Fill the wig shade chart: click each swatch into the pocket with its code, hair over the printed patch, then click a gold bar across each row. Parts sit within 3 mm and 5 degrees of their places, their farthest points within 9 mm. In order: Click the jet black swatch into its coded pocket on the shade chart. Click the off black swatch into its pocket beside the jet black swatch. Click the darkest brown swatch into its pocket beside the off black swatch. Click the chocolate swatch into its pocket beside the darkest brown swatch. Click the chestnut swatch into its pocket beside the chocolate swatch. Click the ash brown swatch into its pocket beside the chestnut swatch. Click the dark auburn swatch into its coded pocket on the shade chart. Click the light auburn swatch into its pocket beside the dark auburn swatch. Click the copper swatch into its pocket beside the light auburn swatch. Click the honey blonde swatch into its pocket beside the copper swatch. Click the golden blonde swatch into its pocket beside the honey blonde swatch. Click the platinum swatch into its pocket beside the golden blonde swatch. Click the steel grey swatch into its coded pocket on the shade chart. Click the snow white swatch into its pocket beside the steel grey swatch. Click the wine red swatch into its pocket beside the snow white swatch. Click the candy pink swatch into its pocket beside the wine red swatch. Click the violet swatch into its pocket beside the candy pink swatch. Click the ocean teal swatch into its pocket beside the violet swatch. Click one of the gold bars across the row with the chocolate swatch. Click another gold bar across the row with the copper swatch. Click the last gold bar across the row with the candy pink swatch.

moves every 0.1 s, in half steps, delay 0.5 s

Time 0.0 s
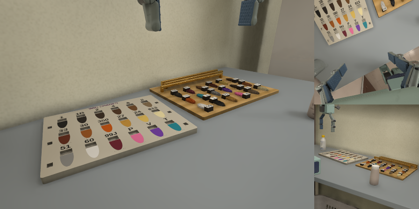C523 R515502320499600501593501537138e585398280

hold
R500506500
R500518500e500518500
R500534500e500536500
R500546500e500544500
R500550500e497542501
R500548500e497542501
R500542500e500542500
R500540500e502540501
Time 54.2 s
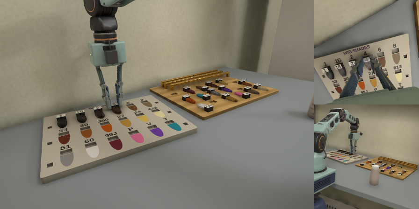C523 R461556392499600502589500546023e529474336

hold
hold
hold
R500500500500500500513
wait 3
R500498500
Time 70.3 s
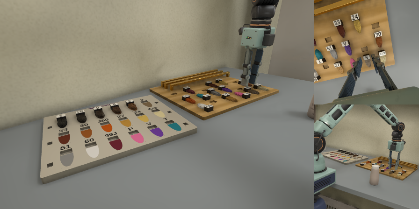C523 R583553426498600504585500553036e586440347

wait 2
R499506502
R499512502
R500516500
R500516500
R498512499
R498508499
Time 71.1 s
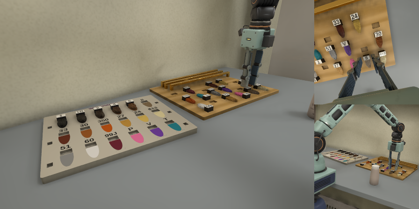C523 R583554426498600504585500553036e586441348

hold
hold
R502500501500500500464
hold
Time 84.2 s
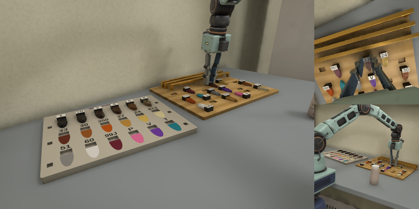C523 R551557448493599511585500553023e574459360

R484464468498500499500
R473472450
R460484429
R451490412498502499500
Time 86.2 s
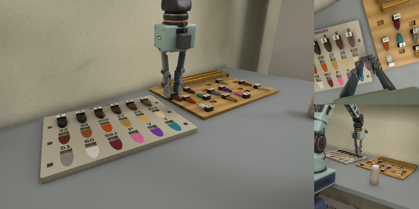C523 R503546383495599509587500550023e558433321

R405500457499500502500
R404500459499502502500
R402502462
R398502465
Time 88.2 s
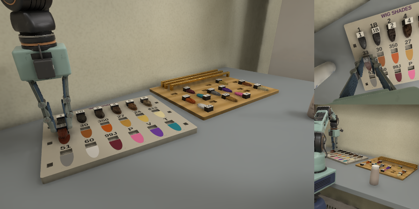C523 R436554354495600507588501547023e519472315

R502504501
R502512501
R500518500
R500514500
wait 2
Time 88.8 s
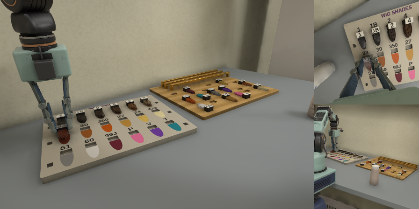C523 R436554354495600507588501547023e519472315

R502526501
R503542499
R503550499
R503552499
R503540499
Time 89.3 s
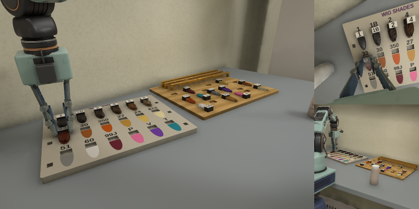C523 R436556354495600507588501547023e519473315

R502526501
R500514500
R500502500
R500500500
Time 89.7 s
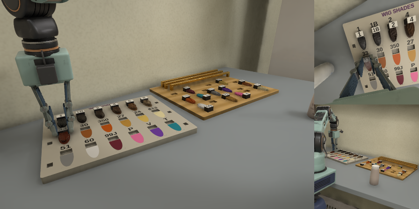C523 R436556354494599508588502547023e519472315

hold
hold
R500498500
R500496500
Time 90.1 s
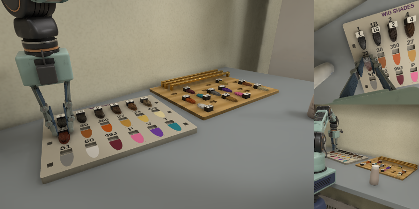C523 R436556354494600508588502547023e519472315

hold
hold
R500500500500500500500
hold
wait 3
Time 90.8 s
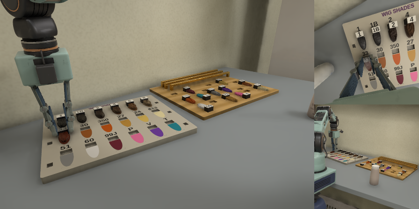C523 R436556354495600508588501547023e519472315

hold
hold
hold
R500500500500500500513
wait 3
R500498500
R500486500
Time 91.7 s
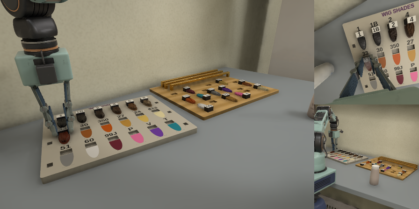C523 R436556354494600508588501547023e519472315

R502476501499500497500
R508468502
R517468507
R535468515
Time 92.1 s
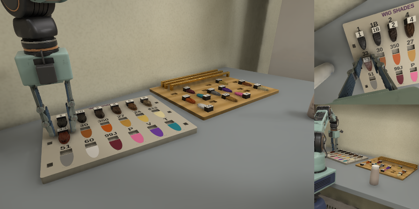C523 R436556354494600508588501547036e519472315

R554474522
R576484532
R591492538
R600498543498498499500
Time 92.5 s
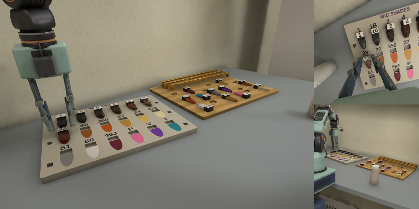C523 R437550355496600507588500547036e520469315

R598500542
R596500541
R596498541499500497500
R597498544499498497500
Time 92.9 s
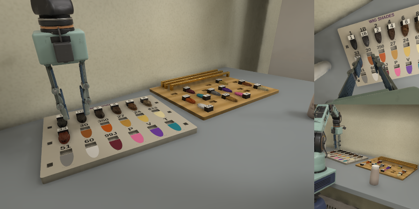C523 R450546360495600508588501547036e531453316

R596500546
R595500548
R594500549499500497500
R593500551
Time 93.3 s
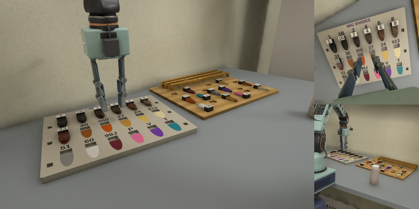C523 R474546370495600507588501548036e543442318

R592500553498498499500
R592500553498498499500
R589500554
R588500555
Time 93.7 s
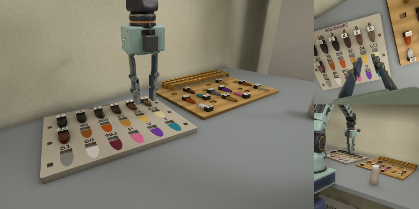C523 R495546381496600506587500549036e553436321

R586500559499498497500
R585500560
R585500560
R586500563500498500500
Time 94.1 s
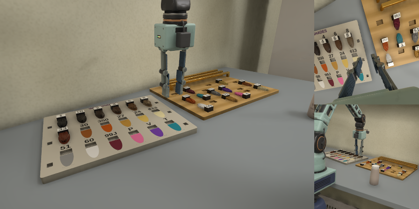C523 R515546392496600506587501550036e562434326

R585500565
R582500566
R582500566
R580502566
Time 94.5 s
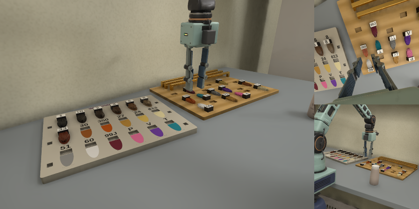C523 R532546404497600505586500550036e568434332

R580500569498498499500
R580500569
R579502571
R579504571
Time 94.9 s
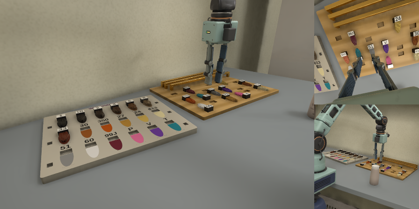C523 R550546418497600505586500551036e575438340

R574508568501498498500
R564514557
R549520544
R529524526
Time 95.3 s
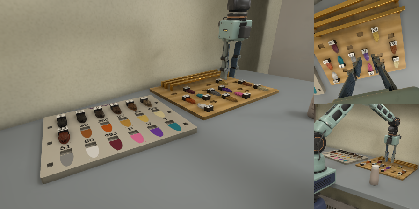C523 R568546433497600503585500552036e582445351

R515524513
R505518507
R501512503
R500508500
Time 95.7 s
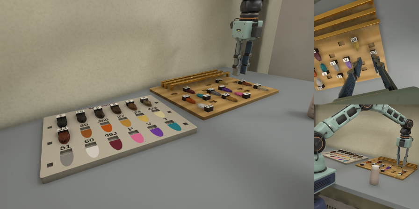C523 R583548446498600503585500553036e588455361

hold
hold
hold
hold
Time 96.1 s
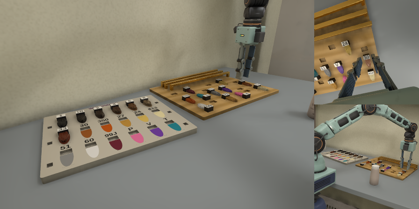C523 R586553449498600504585500553036e589458363

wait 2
R498506499
R498512499
R498516499
R498514499
R500510500
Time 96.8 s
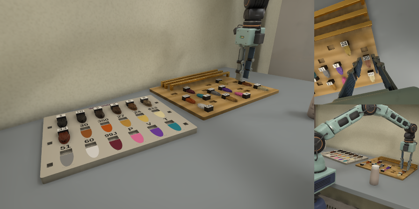C523 R586554449498600504585499553036e589458363

R500508500
hold
hold
R500500500500500500464
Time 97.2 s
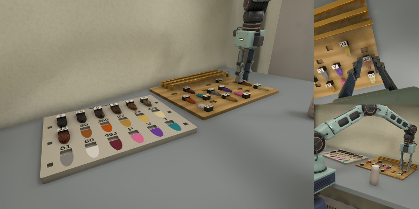C523 R586557449498600504585500553036e589459363

hold
hold
hold
hold
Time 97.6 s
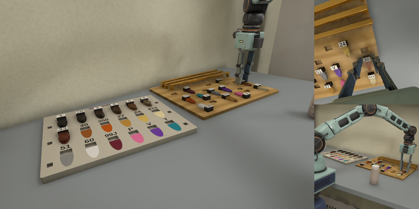C523 R586557449498600504585500553036e589459363

hold
R500498500
R500488500
R500476500
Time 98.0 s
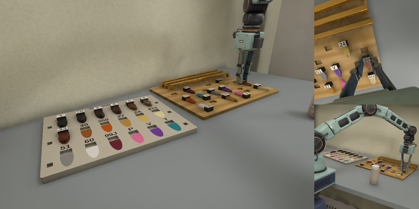C523 R586557449498600504585500553023e589460363

R495464497
R488460489
R474464476
R460472461
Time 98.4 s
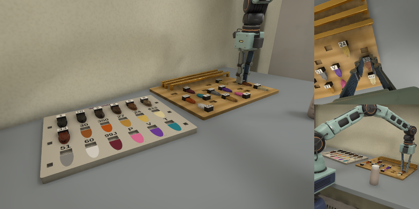C523 R586556449498600504585500553023e589459363

R441482446498502499500
R428492433
R422498427
R422498427
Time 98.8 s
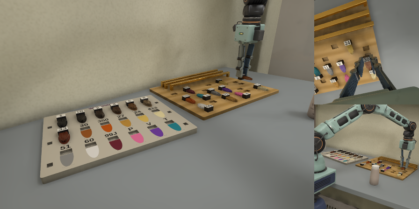C523 R583549446498600504585500553023e587454360

R422498430497502501500e462468453
R421500432
R420500434498502499500
R420500431
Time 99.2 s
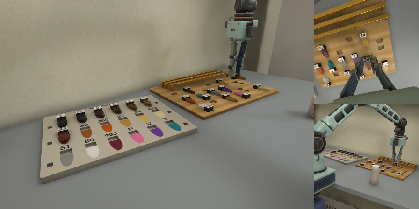C523 R569546433499600504585499552023e581444350

R416498433
R419500437
R418500439497502501500
R415500440
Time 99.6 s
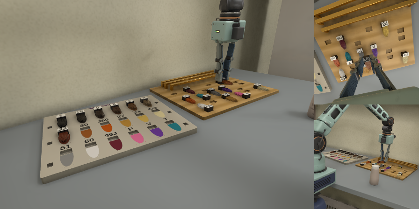C523 R552546418499600503586499551023e573438340

R413500443
R412500445500502500500
R412500445
R409500445
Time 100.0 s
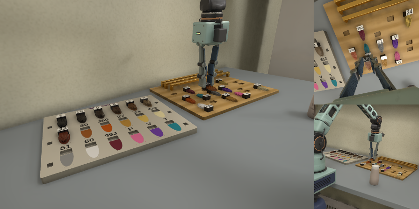C523 R533546404499600503586500550023e567435332

R410500448497500501500
R408500452497502501500
R407502453
R409500454
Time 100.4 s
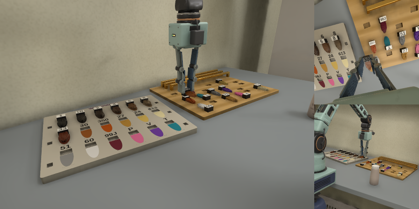C523 R514546391499600502587500549023e560435327

R406500455
R405500457500502500500
R404502459
R404502459
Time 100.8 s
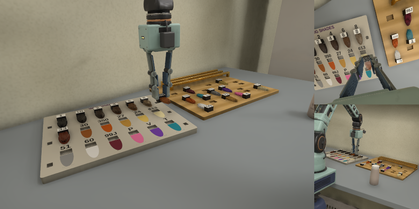C523 R494546381499600501588500548023e551439324

R402504458499502502500
R405506461
R419514468
R440522477
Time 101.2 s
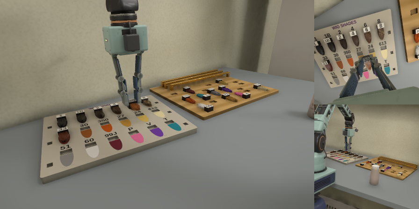C523 R473546371500600501588500548023e540447322

R462524485
R479524493
R490518497
R497514501
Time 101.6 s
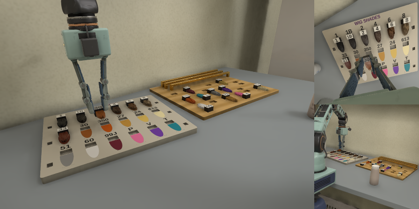C523 R453548362500600501588500547023e528460320

R502508501
R502504501
hold
R500500500
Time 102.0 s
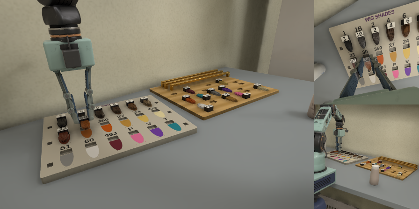C523 R447553360499600501588501547023e524466320

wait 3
R500502500
R500506500
R500514500
R502518501
R502514501
hold
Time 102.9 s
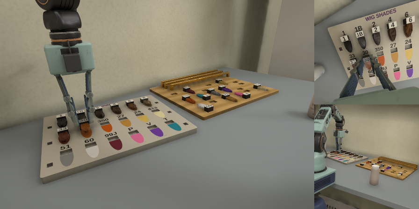C523 R447554360499600501588501547023e524466320

hold
R501524498
R501540498
R503548499
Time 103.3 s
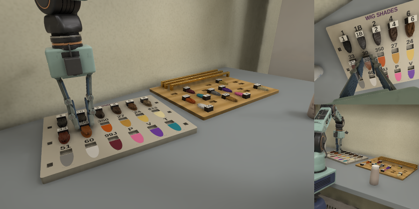C523 R447556360499600501588501547023e524467320

R503550499
R502538501
R500524500
R500512500
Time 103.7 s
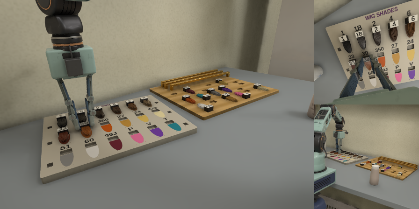C523 R448556360498600501588502547023e524467320

R500502500
R500500500
hold
hold
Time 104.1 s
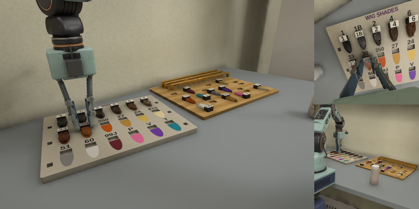C523 R447556360498600501588502547023e524467320

R500498500
R500496500
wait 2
R500500500500500500500
hold
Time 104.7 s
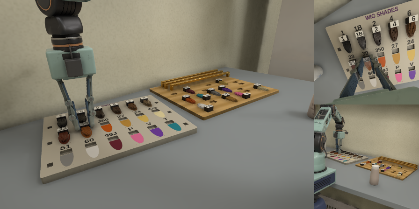C523 R447556360498600501588501547023e524466320

hold
hold
hold
hold
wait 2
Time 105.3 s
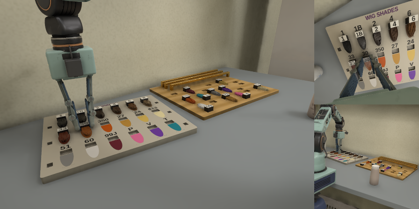C523 R447556360498600501588501547023e524466320

R500500500500500500513
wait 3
R500498500
R500486500
R502474501499502497500
R509466501
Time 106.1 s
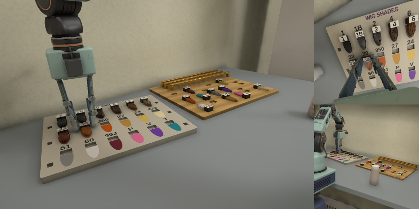C523 R447556360498600501588501547036e524466320

R519468499
R540470498500498500500
R563476499
R590484501500498500500
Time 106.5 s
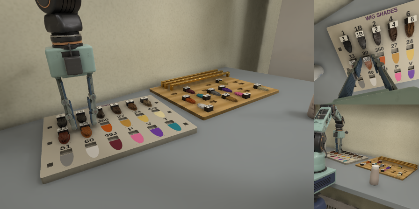C523 R447553360499600501589501546036e524466320

R605492502
R612496506500498500500
R608498513501498498500
R601500521501498498500
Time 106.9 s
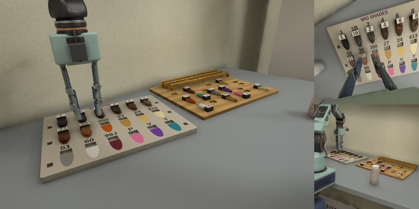C523 R456547360499600501588500547036e531455318

R593500530501498498500
R587500541
R581500551500496500500
R575502562
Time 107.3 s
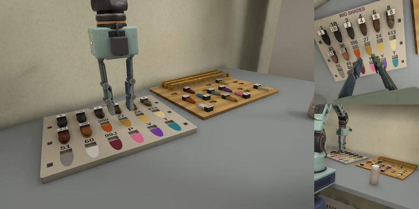C523 R479546362498600502588501548036e545439316

R568500571
R560500580501498498500
R555502589
R551504596500498500500
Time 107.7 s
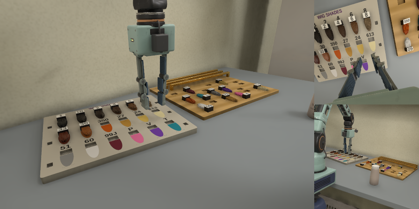C523 R498546370498600503587501550036e556433317

R545506598502498501500
R536514583
R526522563503498499500
R514524540
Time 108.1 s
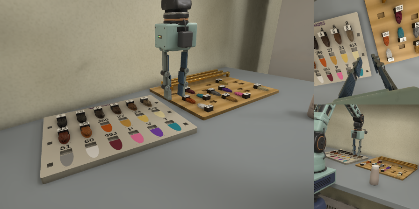C523 R512546388498600503586500551036e560434325

R508522523
R504518509
R502514501
R498508499
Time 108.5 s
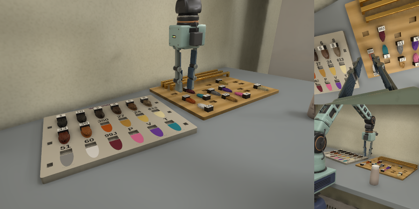C523 R520549406498600503585500553036e561440336

R498504499
hold
hold
hold
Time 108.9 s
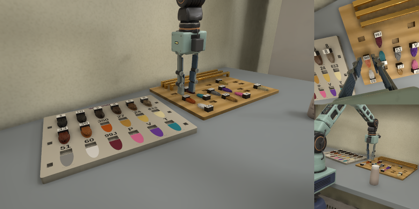C523 R521553409498600504585500553036e560443339

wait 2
R500506500
R500510500
R500514500
R500514500
